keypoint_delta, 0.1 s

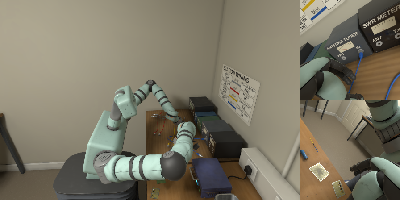R 88 653 601, 6 98 -16, -93 0 -36, 81, tips 13 -10 103, 18 89 104, 3 90 105. L 230 728 970, 9 99 -14, -87 0 -50, 28, tips 12 -19 105, 20 -59 106, 5 -60 106. Base. Camera 822, -2 42 91, 100 4 0

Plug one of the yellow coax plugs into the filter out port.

R500500500t500500500i500500500m500500500 L480503502490499507490500482t500500499i500500500m500500500 B500500500
